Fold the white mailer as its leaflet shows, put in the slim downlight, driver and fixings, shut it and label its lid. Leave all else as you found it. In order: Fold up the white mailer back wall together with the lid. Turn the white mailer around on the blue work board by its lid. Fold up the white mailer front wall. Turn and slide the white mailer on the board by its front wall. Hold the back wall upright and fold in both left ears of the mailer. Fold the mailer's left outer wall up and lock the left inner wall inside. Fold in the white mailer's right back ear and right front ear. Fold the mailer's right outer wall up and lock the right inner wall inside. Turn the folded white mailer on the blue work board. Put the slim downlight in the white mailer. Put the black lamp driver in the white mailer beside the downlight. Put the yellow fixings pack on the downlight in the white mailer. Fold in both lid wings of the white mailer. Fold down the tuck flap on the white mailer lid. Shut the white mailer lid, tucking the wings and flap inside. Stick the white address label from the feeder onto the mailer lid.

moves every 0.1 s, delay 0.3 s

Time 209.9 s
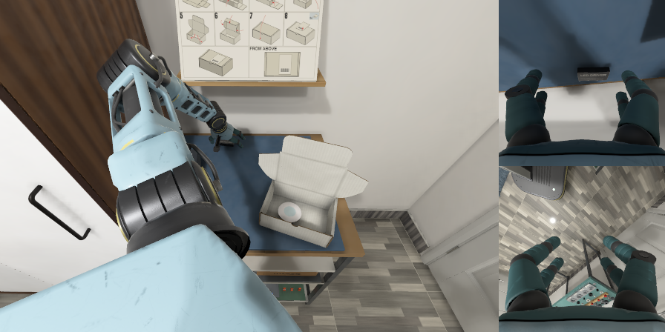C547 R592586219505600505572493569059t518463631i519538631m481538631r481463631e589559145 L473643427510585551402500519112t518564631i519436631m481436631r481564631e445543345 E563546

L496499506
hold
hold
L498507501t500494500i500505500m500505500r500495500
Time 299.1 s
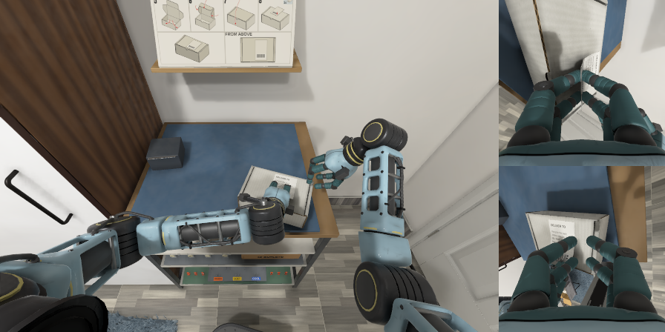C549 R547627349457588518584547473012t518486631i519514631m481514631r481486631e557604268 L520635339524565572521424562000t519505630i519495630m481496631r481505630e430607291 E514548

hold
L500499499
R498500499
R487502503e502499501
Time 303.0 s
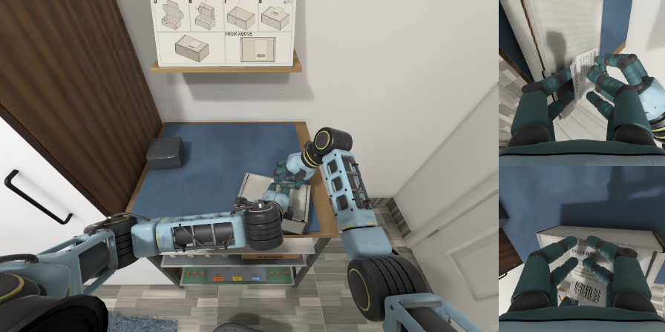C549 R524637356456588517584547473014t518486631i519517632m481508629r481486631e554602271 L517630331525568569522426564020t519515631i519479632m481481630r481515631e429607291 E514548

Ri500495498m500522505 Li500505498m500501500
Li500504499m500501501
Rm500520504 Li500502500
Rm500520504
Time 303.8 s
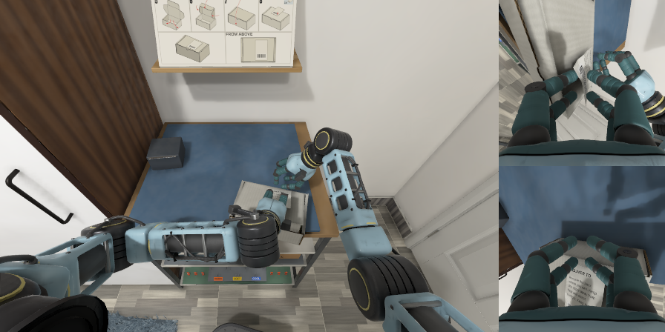C549 R524637356456588518584547473012t518486631i519515631m481512631r481486631e554602271 L514626324524568569522427565012t519515631i519487629m481485631r481515631e428608290 E514548

Li500498501
hold
Rm500522504 Li500499501
Rm500523504 Li500499501
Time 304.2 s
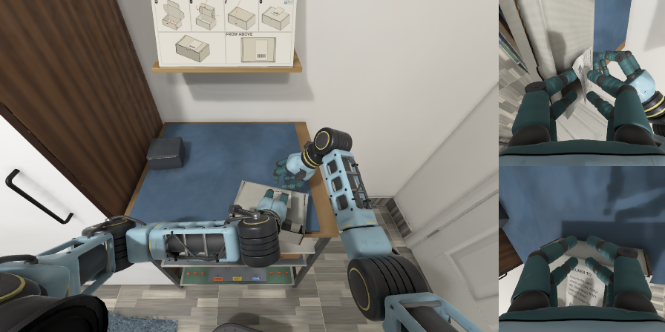C549 R524637356456588518584547473012t518486631i519515631m481513631r481486631e554602271 L515626324524568569522427565013t519515631i519485630m481485631r481515631e428608290 E514548

R500495495497499498500 L500500501496500501500
R497480489490497494500 L500501503489500503500
R492473481485495491500m500521504e500478517 L499501504483500505500
R486477475482494489500m500508501e502475518 L499501505480500506500
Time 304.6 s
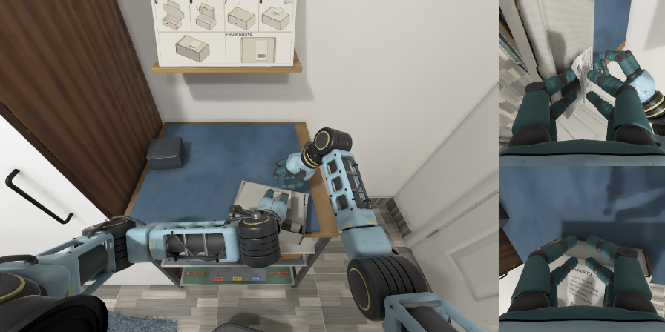C549 R524637356456588518584547473012t518486631i519515631m481513631r481486631e554602271 L515626324524568569522427565015t519515631i519484632m481485631r481515631e428608290 E514548

R483489472482494489500m500490499e501477516 L499500503483500505500
R483499473482495490500m500483497e497479514
R487502478485496492500m500484497e495483511
R492501487m500490497
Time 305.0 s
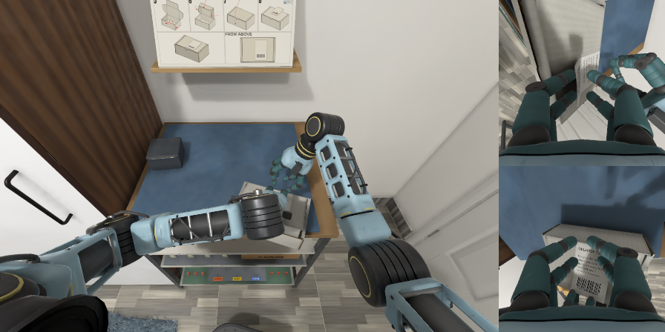C549 R520630349466594500590533471012t518486631i519515631m481533635r481486631e554596275 L514627325520582554525443578014t519515631i519484632m481485631r481515631e431607292 E514548

Li500500499
Rm500497499
hold
hold
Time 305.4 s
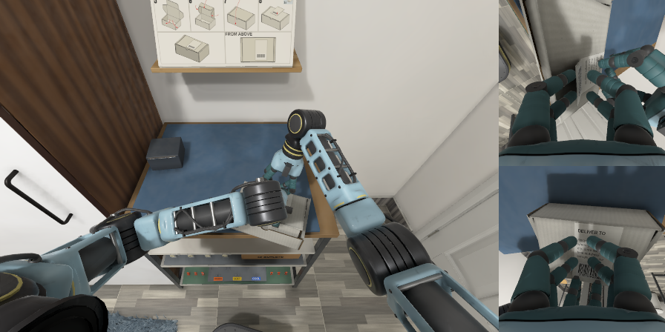C549 R516631342475595484593520471012t518486631i519515631m481516632r481486631e553591279 L514627325518585549526448581014t519515631i519484632m481485631r481515631e433607292 E514548

hold
hold
L499500498
hold
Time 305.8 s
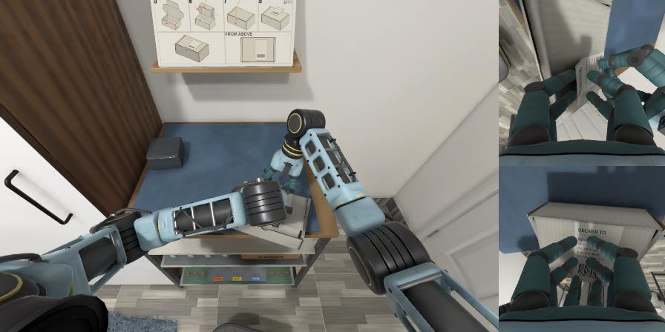C549 R516631342475595483594520471012t518486631i519515631m481514631r481486631e553591279 L514627325518585549526447581014t519515631i519485631m481485631r481515631e433607292 E514548

Li500499501
hold
hold
hold
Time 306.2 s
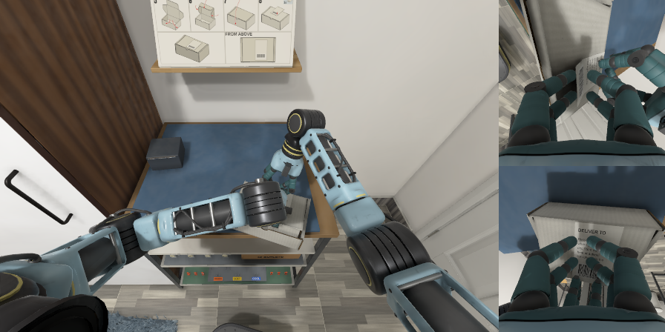C549 R516631342474595483593520471012t518486631i519515631m481514631r481486631e553591279 L514627325518585549526447581014t519515631i519485631m481485631r481515631e432607292 E514548

Li500501500
L500499499
R501500497 L500499498
R502500495500502500500 L500499496500500501500
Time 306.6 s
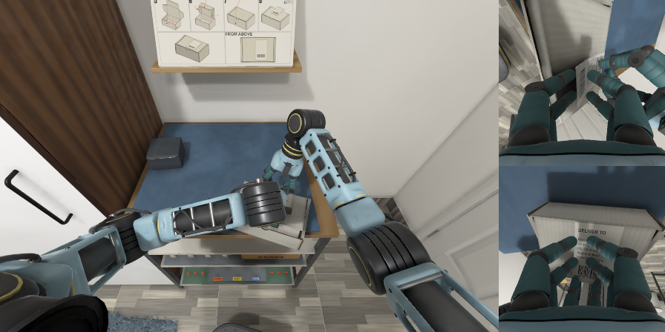C549 R516631342474595483594520471012t518486631i519515631m481514631r481486631e553591279 L514627325518585549526447581015t519515631i519484632m481485631r481515631e432607292 E514548

R503501492500504500500e508508495 L500499493
R504501491500506500500e511509494 L501499491
R503501491500506500500e511508495 L501499492500501501500
L500499494
R501500496 L500499497
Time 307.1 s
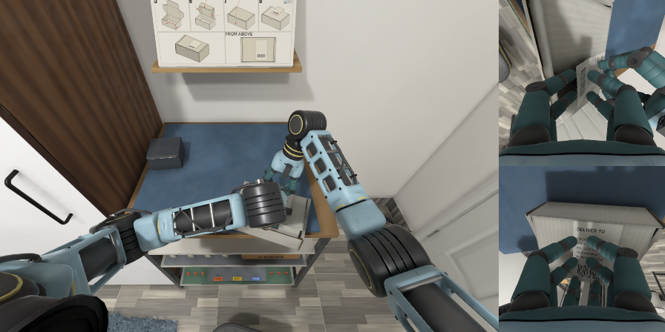C549 R517631341474595484593520469012t518486631i519515631m481514631r481486631e554592278 L514627324518585549526448581014t519515631i519485631m481485631r481515631e433607292 E514548

hold
hold
hold
L488482500
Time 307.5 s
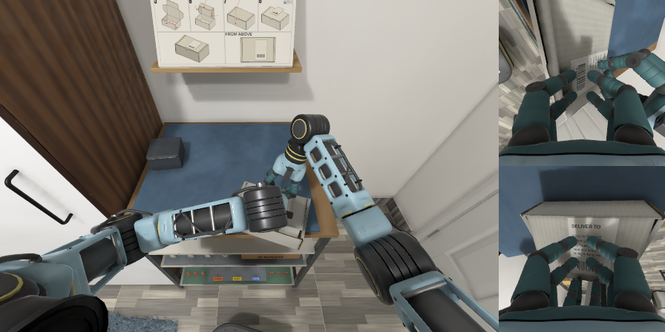C549 R517631339473595485591520464012t518486631i519515631m481514631r481486631e557595276 L514627322518585549528448581014t519515631i519485631m481485631r481515631e433607292 E514548

L474466503
L459464513
R499499498501500500500 L450475523
R497498494504501498500 L446484530
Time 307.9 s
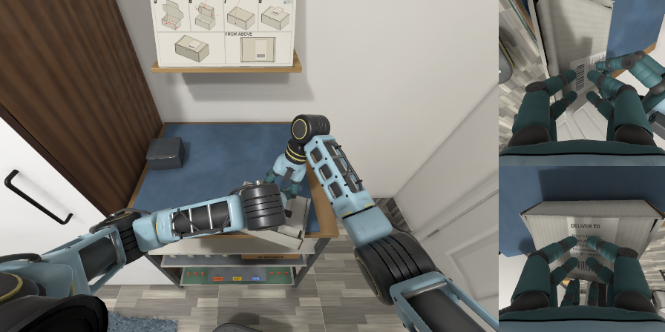C549 R517631339473595485591520464012t518486631i519515631m481514631r481486631e556595276 L512624322518585549528448581014t519515631i519485631m481485631r481515631e432607292 E514548

R495496488508502497500 L445488534
R494495483510502496500 L448490538501499501500
R494496481511502496500 L451493541
R494498483509502496500 L454495545e468482490
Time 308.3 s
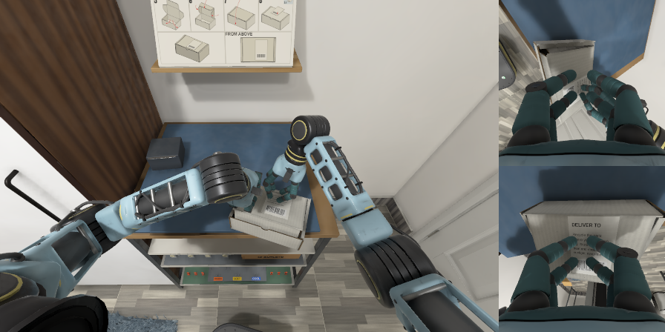C549 R517631338474596488591520464012t518486631i519515631m481514631r481486631e557596275 L495615330518585549528448581014t519515631i519485631m481485631r481515631e419601293 E514548

R495501485508502497500 L455496547
R497503489505501498500 L455497548
R499504493 L458497545
R500504496 L471497530
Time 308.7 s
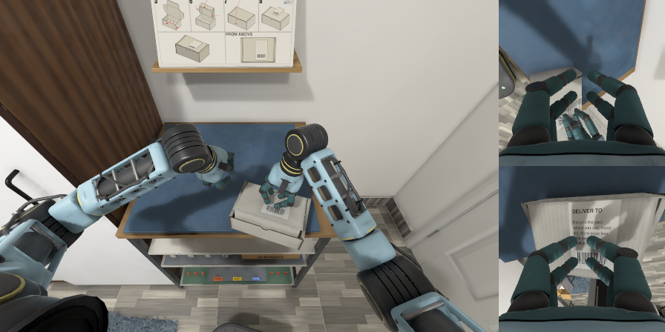C549 R515630333479598501591520464012t518486631i519515631m481514631r481486631e559603269 L477613346517585549527448581014t519515631i519485631m481485631r481515631e404594290 E514548

R500504497 L486498514
R501503498
R501502498m500501501
hold
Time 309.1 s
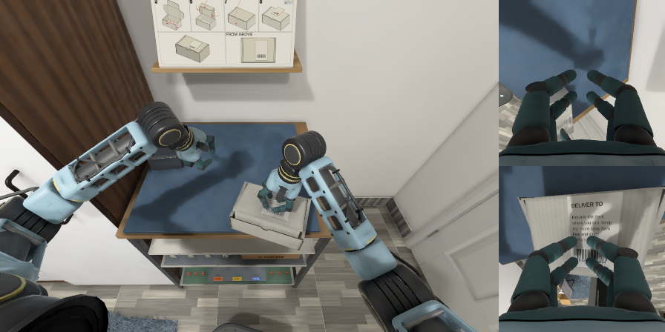C549 R514632331480598504591520464012t518486631i519515631m481513631r481486631e560606266 L464612360517585549527448581014t519515631i519485631m481485631r481515631e397588288 E514548

Rm500502501
hold
Rm500503501
hold
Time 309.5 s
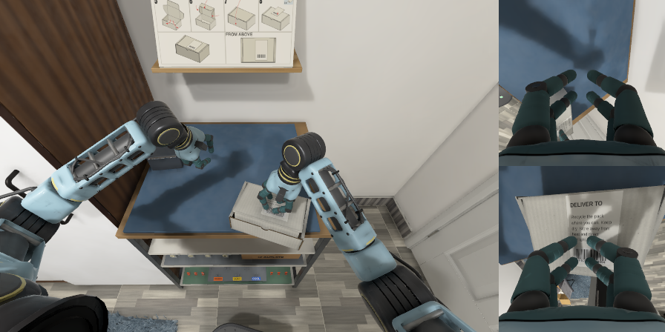C549 R514632331480598504591520464012t518486631i519515631m481513631r481486631e560606266 L463612361517585550527447581014t519515631i519485631m481485631r481515631e397588288 E514548

L502499499
Rm500503501
L502499499
Rm500504501
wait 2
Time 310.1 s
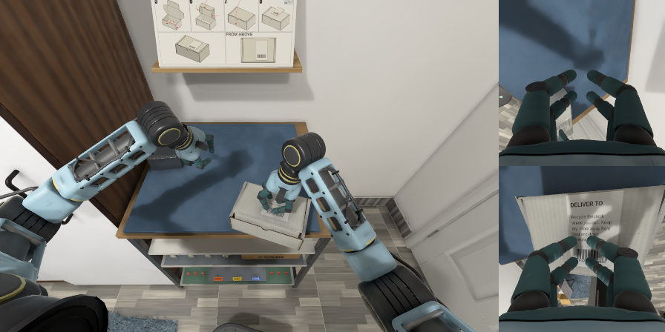C549 R514632331480598504591520464012t518486631i519515631m481513631r481486631e560606266 L464612361517585550527447581014t519515631i519485631m481485631r481515631e397588288 E514548

R500499497
R500499495
R500499494
R500499494 L501499498
R499499494
R499499494
hold
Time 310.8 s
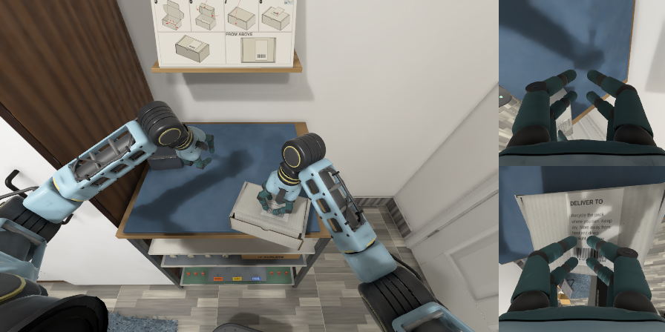C549 R514632330480598504591520464012t518486631i519515631m481515631r481486631e560607265 L464612361517585550527447581014t519515631i519485631m481485631r481515631e397588288 E514548

hold
hold
R502500500m500501500
R502500502
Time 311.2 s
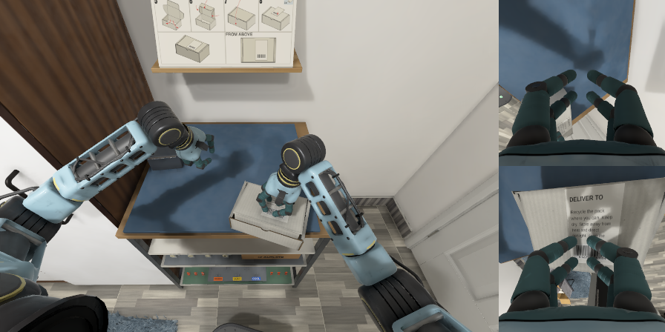C549 R514632328480598504591520464012t518486631i519515631m481515631r481486631e560608264 L464612360517585550527447581014t519515631i519485631m481485631r481515631e397588288 E514548

R503498506
R504497509500500499500m500501501
R505499517499499494500m500499500
R506503522498497490500
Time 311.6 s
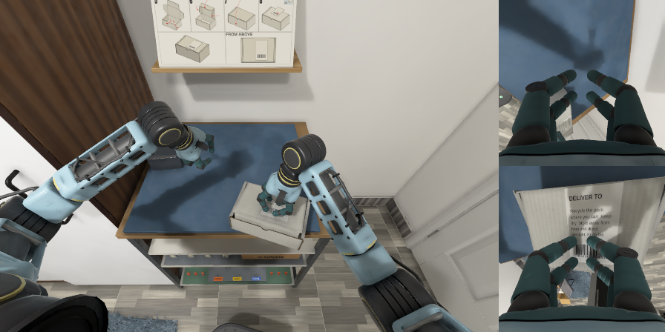C549 R514632329480598504591520464012t518486631i519515631m481515631r481486631e560607265 L464612360517585550527447581014t519515631i519485631m481485631r481515631e397588288 E514548

R506507524497497487500
R506509520498497488500
R504509511500498491500
R502509503502499494500
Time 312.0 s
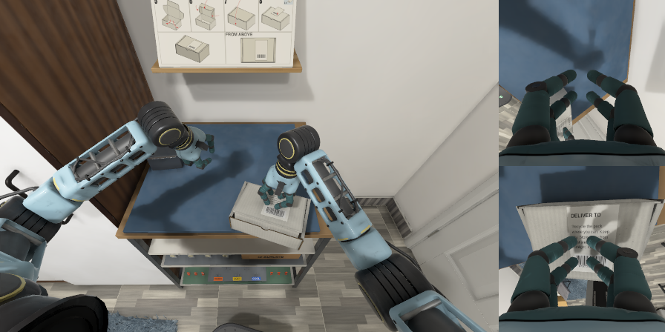C549 R516632335488599502593512465012t518486631i519515631m481515631r481486631e558603270 L464612360517585550527447581014t519515631i519485631m481485631r481515631e397588288 E514548

R500509497503499496500 L501499498
R499510496
R500510496502500498500
R500509497
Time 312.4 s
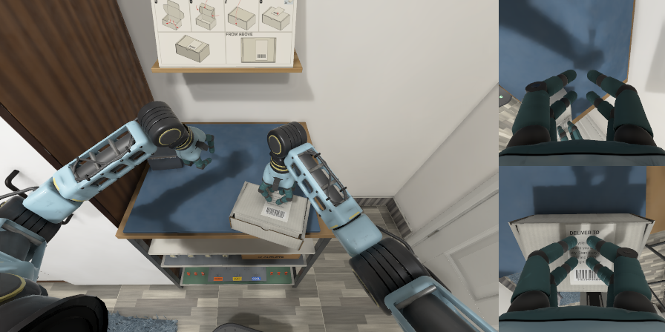C549 R517636339499600501595502468012t518486631i519515631m481514631r481486631e555598274 L464612360517585550527447581014t519515631i519485631m481485631r481515631e397588288 E514548

R501508498r500499500
R501506498
R501506498
hold
